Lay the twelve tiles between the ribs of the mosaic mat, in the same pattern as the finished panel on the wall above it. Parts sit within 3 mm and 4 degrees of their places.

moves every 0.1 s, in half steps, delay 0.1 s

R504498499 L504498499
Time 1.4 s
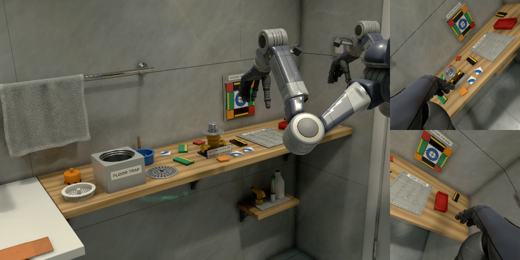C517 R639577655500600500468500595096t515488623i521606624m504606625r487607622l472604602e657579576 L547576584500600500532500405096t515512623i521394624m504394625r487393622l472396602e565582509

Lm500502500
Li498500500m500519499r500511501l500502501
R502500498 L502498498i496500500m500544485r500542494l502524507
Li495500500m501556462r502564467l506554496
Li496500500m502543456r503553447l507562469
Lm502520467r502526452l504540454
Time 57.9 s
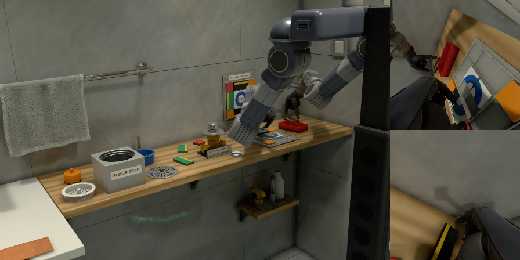C517 R616634757500600500465500594063t515494625i515600625m506544574r490540566l479539560e619589657 L567632690473588540416500445022t515479624i515429625m507455563r490457556l478459551e534601586

L506506501t501488498i502512497
Lt500489498i501511498
Lt500494499i501506499
Lm500500501l501501501
Lm500500502r500501501
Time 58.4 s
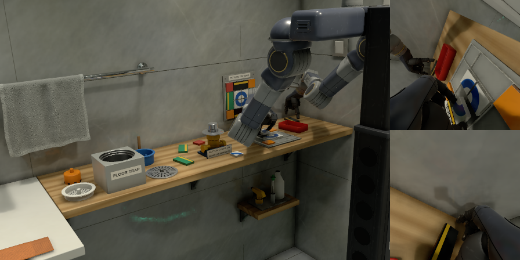C517 R616634757500600500465500594063t515494625i515600625m506544574r490540566l479539560e619589657 L569634691474587541415500447022t515479624i515428625m507455563r490457556l478458551e535601586

L497498496
R497498496 L495498497
hold
hold
hold
L500512498
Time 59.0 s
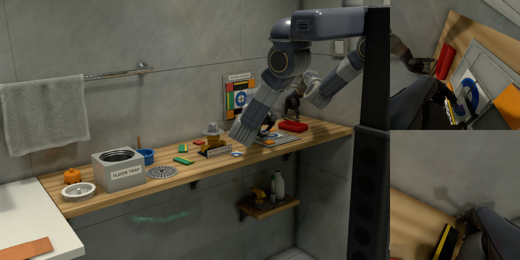C517 R616634757500600500465500594063t515494625i515600625m506544574r490540566l479539560e619589657 L569634691474587541415500447022t515479624i515428626m507455565r490458557l478459552e535601586

L500522500
L502520500
L500514498
hold
hold
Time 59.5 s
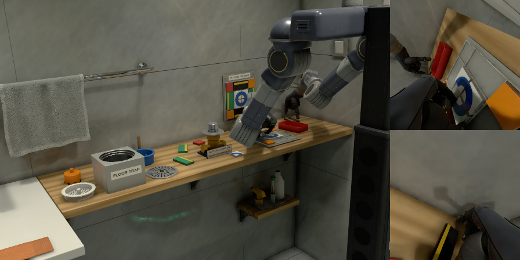C517 R616634757500600500465500594063t515494625i515600625m506544574r490540566l479539560e619589657 L569638691474587541415500447022t515479624i515428626m507455565r490458557l478459552e536602586

hold
R502516498t500504500i500496500 L502500498500498500500t500497500i500504500
R502532498 Lt500501500i500501500
R502530498i500496500 L500498498t500502500i500499500
R500514498502500500500t500503500i500496500 L500494498t500503500i500497500
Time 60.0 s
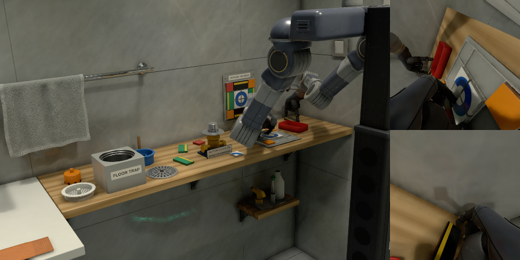C517 R616638757500600499465500594058t515497625i515596626m506544574r490540566l479539560e620590656 L569639691474587541416500446023t514480624i515428626m507455565r490458557l478459552e536602585

R500504498t500504500i500496500 L500482498t500503500i500496500
Rt500501500i500501500 L497472496500498500500t500503500i500495500m500501502r500500502l500500502
Rt500505501i500496501 L479476495498486498500m500501505
Rt500510501i500490501m500500497r500500497l500500498 L459484495493472495500m500500506r500502506l500502505
Rt501514501i501484501 L440488494490456491500m499500506l500501503
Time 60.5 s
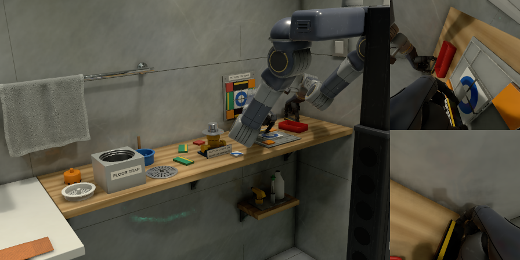C517 R616640757500600500465500594056t515499625i515596626m506544574r490540566l479539560e620591656 L567634691472588539418500442029t514484624i515422626m507456567r490458559l478459553e535602586

Rm500500497l501500497 L426490494490446489500m499500505r500500504l500500503
R501486496t501515501i501485501m500500497r500500497l501501497 L419492491490442488500r500500502l501500502
R499472492500498500500t500515501m500500497 L417492492491442485500m500500502r500500502
R490462475502486500500i500486501m500500497r500500497l500500498 L417494492493442485500
R482460452502470500500m500500497r500500497l500500498 L417496490493442485500r500500502l500500501
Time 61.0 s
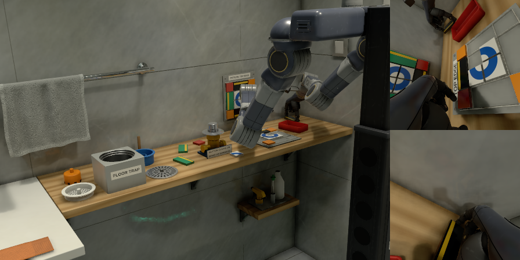C517 R616638756500600500465500594054t515499625i515593626m506544569r491540561l479540556e620591656 L547632689469594516455500411030t514484624i515422626m506456574r490459564l479460558e536603585

R476460429502456502500 L417496490495444485500r500500501l500500501
R469460414502446502500m500500497r499501497l500501498 L417496490498444486500
R466466406502442502500e498522466 L417498490500442486500
R466476404501442504500m500500497l500501498e501518467 L417498490501442484500
R466484404501442504500 L417500488504442485500l500500501
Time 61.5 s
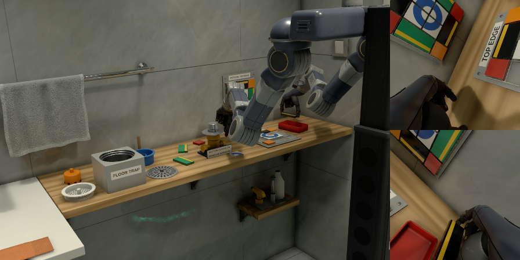C517 R609628738499600503430497572054t515500625i515593626m506544565r490541558l479540553e619597646 L524632686480598498507500400030t514484624i515422626m506456574r490460566l479461559e536602586

R466488406501440504500m500501498r500501499l500501499 L417502488506442487500
R468492406499440504500 L417506488508442487500e487490506
R468494406499442504500 L419506487508444487500
R466498406499442504500r500502499l500501499 L433506487509454490500
R466500406499440504500 L454506491507468493500
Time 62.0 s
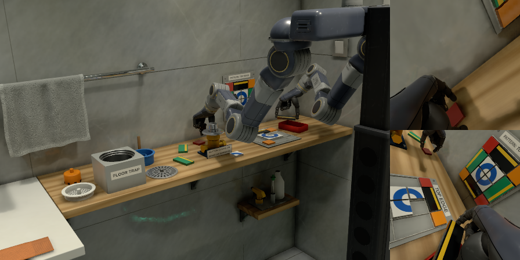C517 R598625710494600502402494520054t515500625i515593626m506545563r490541556l478541551e623603636 L500633683498600498562500421030t514484624i515422626m506456574r490460566l478461560e533599588

R466504408499440504500 L479504493504484497500
R466512408499442504500e504510477
R468520406497442505500e506510473
R469528410497444505500e510510476
R474528427498454502500 L502498500500500500500
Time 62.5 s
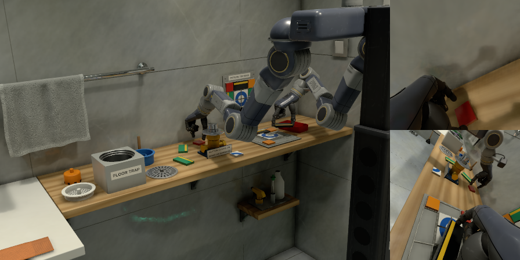C517 R589627688491600498405490471054t515500625i515593626m506545563r490543556l478542551e625606630 L496634682500600500570500428030t514484624i515422626m506456574r490460566l478461560e533599588

R483526448498466500500
R491514473498482502500
R498504490
hold
hold
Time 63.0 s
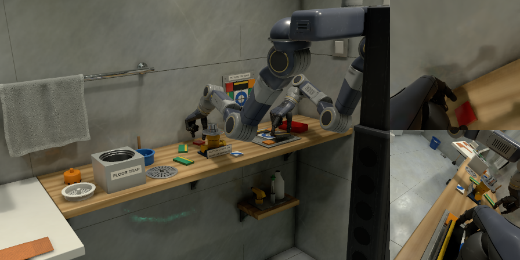C517 R585633676490599494416489447054t515500625i515593626m506545563r490543556l478542551e627608627 L496634683500600500570500428030t514484624i515422626m506456574r490460566l478461560e533599588

hold
R502510498
R502522498
R502522498
R502514500
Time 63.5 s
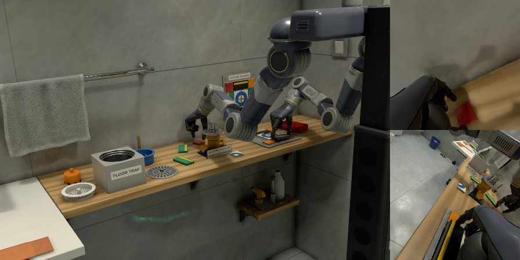C517 R585636676490599494416488447054t515500625i515593626m506545563r490543556l478542551e628608626 L496634683500600500570500428030t514484624i515422626m506456574r490460566l478461560e533599588

hold
hold
hold
Rt500507501i500493501 L502518498t501495500i500506500
Rt500499500i500499500 L500534498
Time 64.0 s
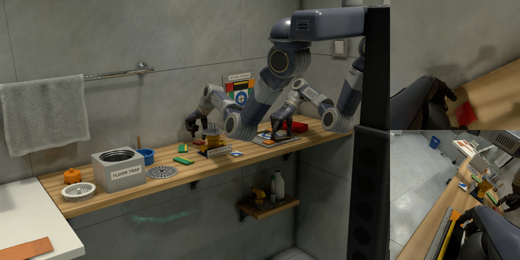C517 R585637676490599494416489447054t515500625i515593626m506545563r490543556l478542551e629608626 L496634683500600500570500428030t514484624i515422626m506456574r490460566l478461560e533599588

R500498498t500498500i500501500 L502530498i500506500
R500494498t500498500i500503500 L502514498t500496500i500506500
R502482498t500498500i500504500 L502504500t500501500i500502500
R506472497500502500500t500498500i500504500m500499502r500499502l500499501 Lt500495499i500507498m500500499r500500499l500500499
R525468490498514502500t500498500m500499506r500498504l500499503 L502502498t501489498i501512497m500500497r500500497l500500497
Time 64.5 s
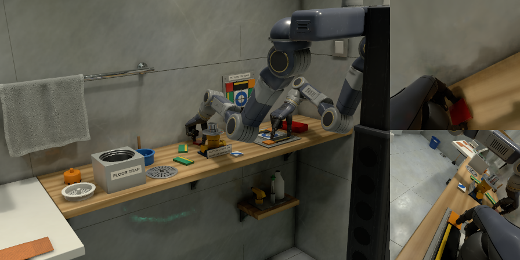C517 R585634676490599494416489448061t515496625i515598626m506545563r490543556l478542551e628608626 L496640683500600500570500428023t515480624i515428626m506456574r490460566l478461560e534600588

R549468480497526507500t500498500i500501500r500497505l500499504 Lt501485497i502515496l501500497
R576466467495540509500i500501500m500500506r500499506l501498506 Lm500500497r500500497
R590462458494548511500m500500506 L501498496t501485497i502514497m500500497r500500497l501499498
R589466461496546513500r500500502l500500503 L502490498m500500497l501500498
R580472466498542511500r500500502l500500502 L502480498m500500497r500500497l500500498
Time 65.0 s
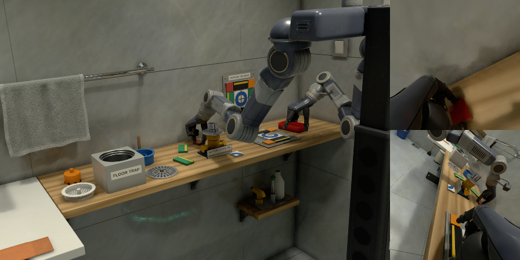C517 R602625668481598496405481477063t515494625i515600625m506544572r490541563l478540557e643613615 L496640682500600500570500428021t515479624i515429625m506456570r490460562l479460556e534600588

R576474467500542510500m500500502r500500502 L508474501m500500497r500500497l500500498
R581472462500544512500l501499502e648456400 L531476501500502500500
R590472457498548514500r500500502e610432368 L557478501500504500500m500500497r500499497l500499498
R595474452501552516500 L585478500500506500500
R593478452502552514500 L606478501500506500500
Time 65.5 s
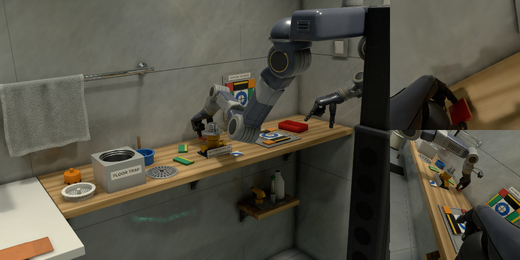C517 R624618659471595506406470518063t515494625i515600625m506544574r490541566l479539560e681605590 L504634683500600500568500427021t515479624i515429625m506456565r491459558l479460553e535601588

R577486461502544512500e463416366 L614480501500506500500m500499498r499499499l500499498
R554494473501532508500e445442412 L616486503500506500500
R528498487501516504500e466472457 L616492505500508500500
L618494505498508500500r500499499
L618494503498506498500
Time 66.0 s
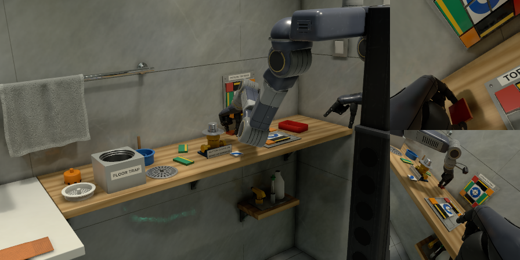C517 R638615652467593518418462544063t515494625i515600625m506544575r490541566l479539560e676585559 L536630683500600500563501423022t515479624i515429625m506455563r490458557l478458551e543604588

R502500498 L618494501500506498500
L618496501500508500500e522496523
L618498501500508500500e523492529
L616502503500508500500e528490532
L616506503500508500500e534488533
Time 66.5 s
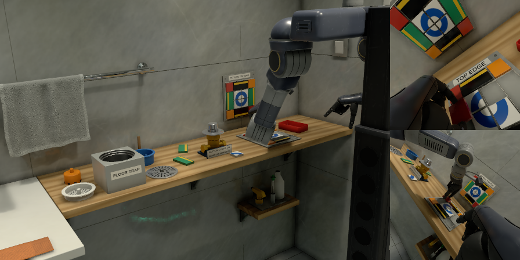C517 R638615652467593517418462543063t515494625i515600625m506544575r490541566l479539560e676586559 L568630684500600500558500419022t515479624i515429625m506455563r490457556l478458551e550603594

L616510501500506498500
L611512500500506498500
L591514499500506500500
L563512500
L532506499
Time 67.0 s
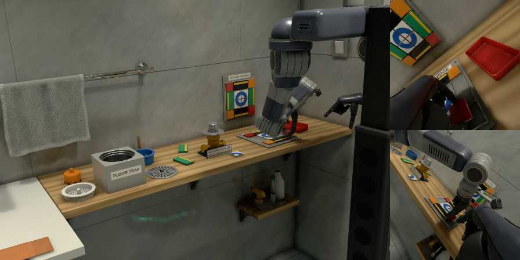C517 R639615652467593517418463543063t515494625i515600625m506544575r490541566l479539560e676586559 L596633685499600499554500416022t515479624i515429625m506455563r490457556l478458551e561600602

L510502498502502498500
hold
hold
L498510498500500500500
L496520499500498500500
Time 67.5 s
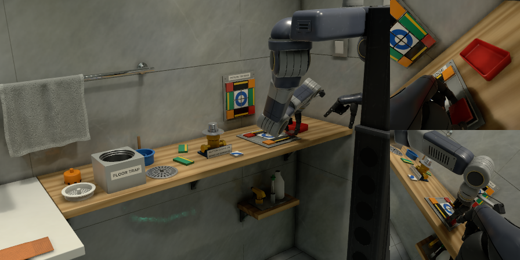C517 R639615652467593517418463543063t515494625i515600625m506544575r490541566l479539560e676586559 L599635685500600500553500415022t515479624i515429625m506455563r490457556l478458551e562599603

L497520496
L497514496
L500506498
hold
hold
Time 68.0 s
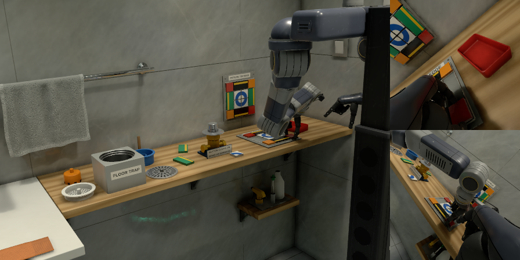C517 R639615652467593517418463543063t515494625i515600625m506544575r490541566l479539560e676586559 L598638685500600500554500416022t515479624i515429625m506455563r490457556l478458551e562600602

hold
Lt501493499i501507499
Lt500499500i500501500
Lt500502500i500499500
L500496498t500503500i500497500
L500484498t500504500i500496500
L494472499
L468476501500494500500i500497500m500501504r500502502l500501501
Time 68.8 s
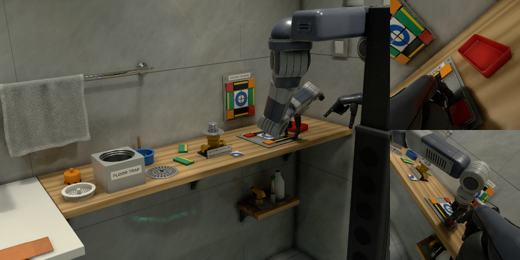C517 R639615652467593517418463543063t515494625i515600625m506544575r490541566l479539560e676586559 L598637685500600500554500416027t515482624i515426625m506455563r490457556l478458551e563600602

L436486505500486500500i500498500m500500506r500502506l501502505
L404490510500480500500i500498500m500500506r500500505l500501504
L382490512500476500500m500500506r500501504l500501503
L374492509500474500500m500501505r500500502l500500502e460498490
L373494507500474502500m500501504r500500502
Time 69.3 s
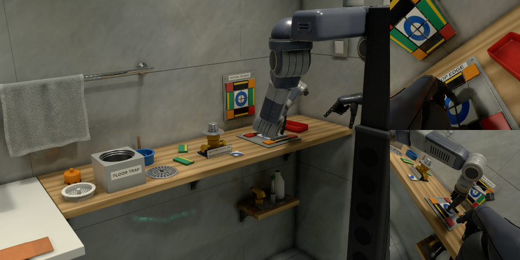C517 R639615652467593517418462543063t515494625i515600625m506544575r490541566l479539560e676586559 L579633687500600500565500424030t515484624i515423625m506456570r490459561l478460555e557600601

L375496505500474502500r500500502
L376496500500472500500m500500501r500500502l500500502
L375496495500472500500m500500501r500500502
L375496491500472502500r500500502
L375498482500470502500l501500501
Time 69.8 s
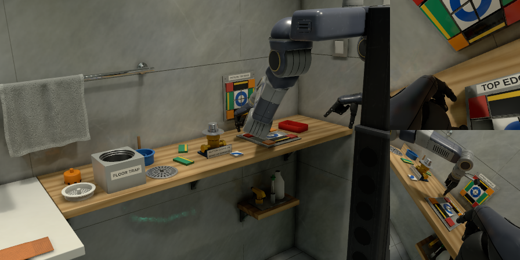C517 R639615652467593517418462543063t515494625i515600625m506544575r490541566l479539560e676585559 L541632688500600499583499445030t515484624i515422625m506457574r490459564l478460558e546599598

L376500476500468500500l501500501
L379500468500468500500r500500501e466494490
L382498459500468502500l500501501
L384500450500468502500
L388502446502468500500
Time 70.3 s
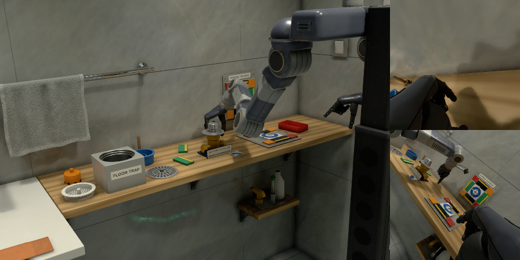C517 R638615652467593517418463543063t515494625i515600625m506544575r490541566l479539560e676585559 L511632682500600499595500469030t515484624i515422625m506457574r490459566l479461559e539598596

L390506439500468500500
L396508438500468502500
L418506447500474502500
L443504461500482500500
L470502479500490500500
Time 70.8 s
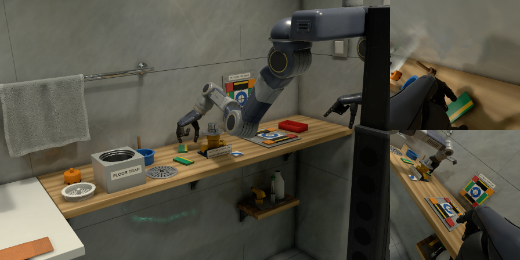C517 R638615652467593517418463543063t515494625i515600625m506544575r490541566l479539560e676585559 L482634667500600500600500497030t515484624i515422625m506457574r490459566l478461559e533597592

hold
hold
hold
hold
hold
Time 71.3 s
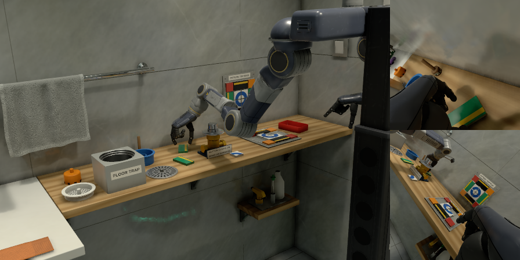C517 R638615652467593517418463543063t515494625i515600625m506544575r490541566l479539560e676585559 L478634665500600500600500502030t515484624i515422625m506457574r490459566l478461559e532597592

L502500500
hold
L502498500
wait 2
L502518498t500496500i500504500
L502534498500500502500t500495500i500505500
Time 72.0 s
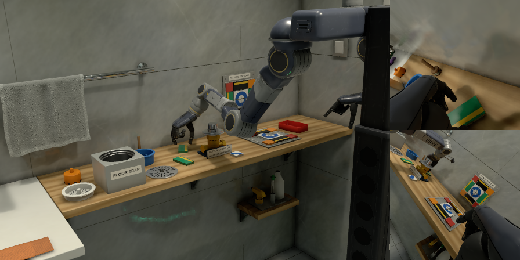C517 R638615652467593517418463543063t515494625i515600625m506544575r490541566l479539560e676585559 L478634665500600500600500502030t515484624i515422625m506457574r490459566l478461559e533597592

L502530498
L500514498t500496500i500505500
L500506498t500496500i500505500
L502502498t500501500
Lt500496499i500504499r500500499
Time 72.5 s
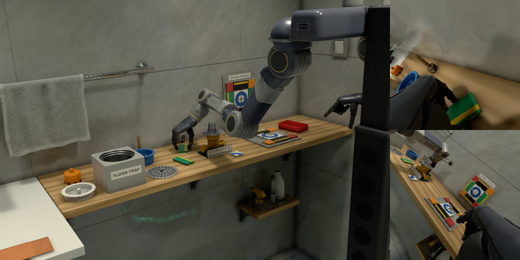C517 R638615652467593517418463543063t515494625i515600625m506544575r490541566l479539560e676585559 L478640665499600500600501502023t515480624i515428626m506457574r490459566l478461559e534598591

Lt501491498i501510498m500500497r500500497l501499498
Lt501485497i501514497
L502500498i502514497m500500497r500500497l501499497
L502488498t501486498i502515497m500500497r500500497
L504476499500502498500m500500497l500500498
L515472508500516500500m500500497r500500497l500500498e494500491
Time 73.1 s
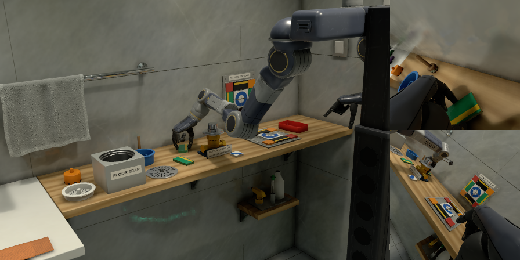C517 R638615652467593517418463543063t515494625i515600625m506544575r490541566l479539560e676585559 L479639665500600500600500501021t515479624i516429625m506457570r490459562l479460556e534598591

L531476513500532502500t501485497m500500497r500500497l500500498
L546478519501546504500
L557478527501556506500m500500497r500499497l500499498
L561480526503560506500
L561484526503562504500m500500497l500499498
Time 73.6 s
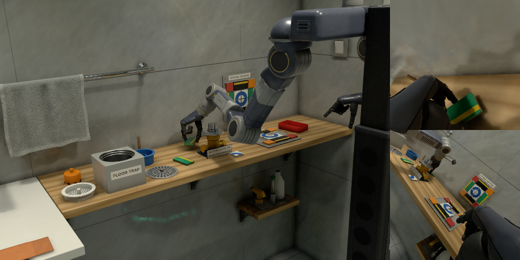C517 R638615652467593517418463543063t515494625i515600625m506544575r490541566l479539560e676585559 L491632671496600501591504458021t515479624i515429625m506457565r490459558l479459553e536602584

L561486524503562504500m500499498r499499498l500499498
L562488522505562503500
L564492520505562503500
L564494518505562503500
L565494515504562501500e494504479
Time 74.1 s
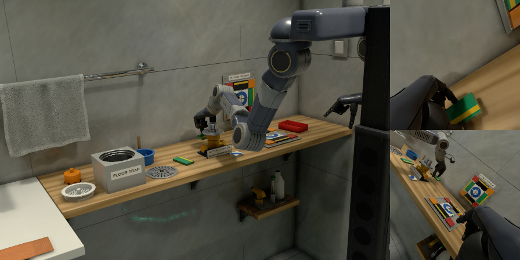C517 R638615652467593517418463543063t515494625i515600625m506544575r490541566l479539560e676585559 L506630676495600506557508418021t515479624i515429625m506456563r490458556l478458551e538605579

L565494513506562501500
L567494511506562501500
L568496509506562501500
L570496507506562501500
L572498504506562499500
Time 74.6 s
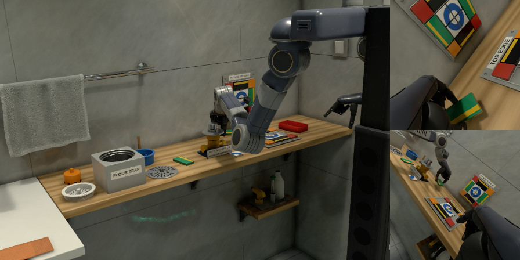C517 R638615652467593517418463543063t515494625i515600625m506544575r490541566l479539560e676585559 L527629680500599514497514401021t515479624i515429625m506456563r490458556l478458551e536606575

L571500502504562497500
L571502502504562497500
L573504500506562497500
L577506499506562497500
L577508497506562497500
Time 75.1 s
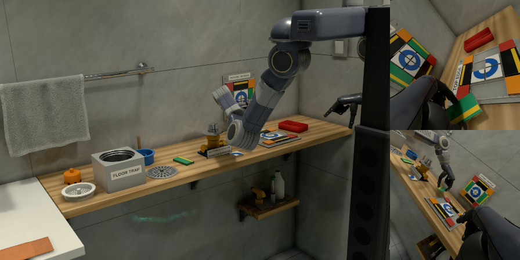C517 R638615652467593517418463543063t515494625i515600625m506544575r490541566l479539560e676585559 L545630681510598515448518417021t515479624i515429625m506456563r490458556l478458551e533603579

L575512498503560495500
L560510498503548495500
L542508499504534497500
L522504498502518500500
L508500497500506500500
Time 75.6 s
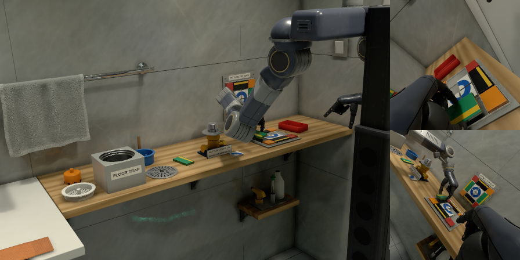C517 R638615652467593517418463543063t515494625i515600625m506544575r490541566l479539560e676585559 L561633681518598512418522448021t515479624i515429625m506456563r490458556l478458551e532599588

hold
hold
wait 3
L500500498
hold
hold
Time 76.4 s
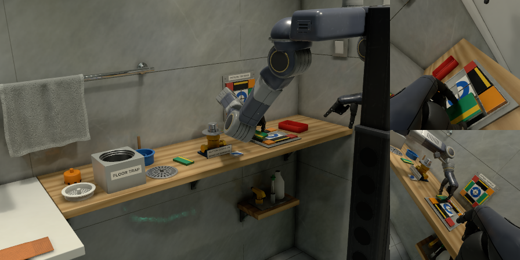C517 R638615652467593517418463543063t515494625i515600625m506544575r490541566l479539560e676585559 L561633681518598512417522448021t515479624i515429625m506456563r490458556l478458551e532598588

hold
L502510500
L502520500
L502520500
L502514498
hold
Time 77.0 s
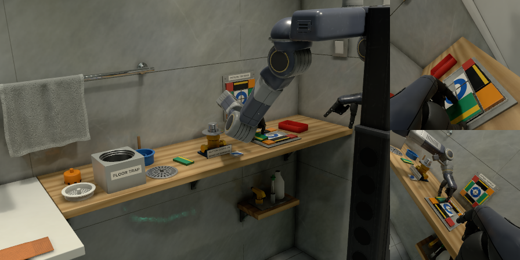C517 R638615652467593517418463543063t515494625i515600625m506544575r490541566l479539560e676585559 L561637681518598512417522448021t515479624i515429625m506456563r490458556l478458551e532599588

L500502498
Lt502486497m500499499r500499500
hold
Lt502489498i501511498
Lt500496499i500504499m500501500
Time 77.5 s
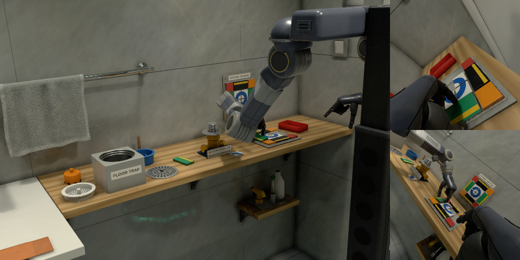C517 R638615652467593517418463543063t515494625i515600625m506544575r490541566l479539560e676585559 L561637681518598512417522448022t515478624i515429626m506455563r490458556l478458551e533599588

Lt499501500i500499500m500501501r500501500
L502500498t499503500i500498500
L502496498t500504500i501497500
L502486498t500505500i501497500
L499474494t500505500i500496500m500501505r500500503l500501504e489496496
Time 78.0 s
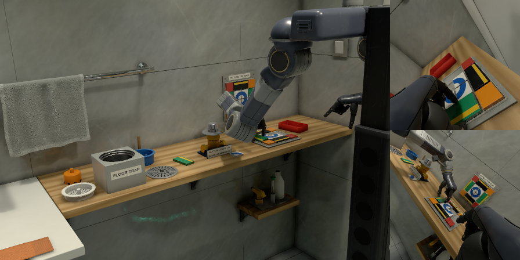C517 R638615652467593517418463543063t515494625i515600625m506544575r490541566l479539560e676585559 L561637681518598511417521448026t515481624i516425626m506456563r490458556l478458551e533599588

L491474471501498504500t500503500m500501507r500501504l500501503
L481480444501498508500m500501507r500501508l501502506
L470488418502498512500m500500506l500501503
L461492401500496514500l500500503
L452496396501496516500m500499503r500500502l500500502
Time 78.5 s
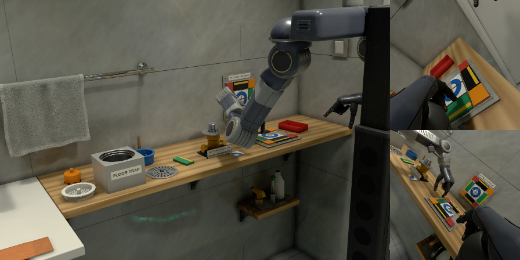C517 R638615652467593517418463543063t515494625i515600625m506544575r490541566l479539560e676585559 L557632670513598513417518447030t515485624i515422626m506457571r490460563l478460556e532603578

L443500402501496518500r500500502
L434504410499498520500m500500501
L428510419499498520500l501500501
L437514438499498516500
L454514457498498511500e512504478
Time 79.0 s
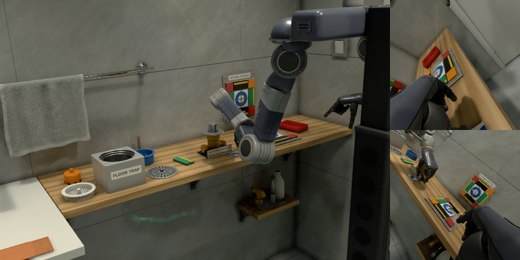C517 R638615652467593517418463543063t515494625i515600625m506544575r490541566l479539560e676586559 L538633644494599515417504444030t515485624i515422626m506457574r490460566l479460559e545611559

L474508478499500506500
Ll500501501
L500500498
hold
L502502500t500496501i499505500
L502518500t500495501
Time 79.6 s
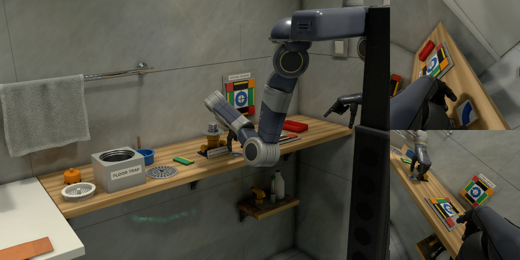C517 R638615652467593517418463543063t515494625i515600625m506544575r490541566l479539560e676585559 L533634640490598515417500444030t515485624i515422626m506457574r490460566l479461560e545611557

L502534498t500495500i500506500
L500528498t500495500i500507500
L500516500t500494500i500507500
Lt500498499i500504499
Lt501492498i502508498m500500499r500500498l500499499
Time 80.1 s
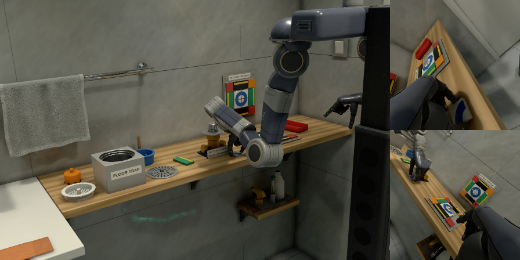C517 R638615652467593517418463543063t515494625i515600625m506544575r490541566l479539560e676585559 L533640640490598515417500444022t515480625i515428626m506457574r490460566l479461560e547612556

Lt501487497i502514497m500500497r500500497l501500497
Lt501485497i502515496
Lt501485497i502515496m500500497r500500497l501499497
L500500498i502515496m500500497r500500497l501499497
L500488498i502515497m500500497
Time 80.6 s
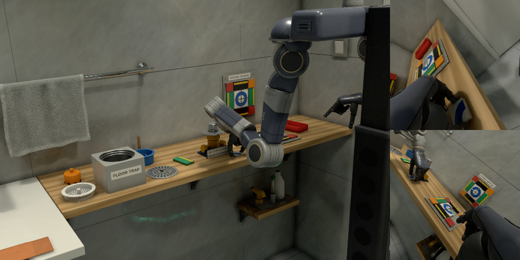C517 R638615652467593517418463543063t515494625i515600625m506544575r490541566l479539560e676585559 L533640640490598515417500444021t515479624i515429625m506457571r490460563l479461556e547612556

L504476501t502485497m500500497r500500497l500500498
L521470517498500502500
L542470534497502505500m500500497r500499497l500500498
L564470554495502507500
L576472568495502507500
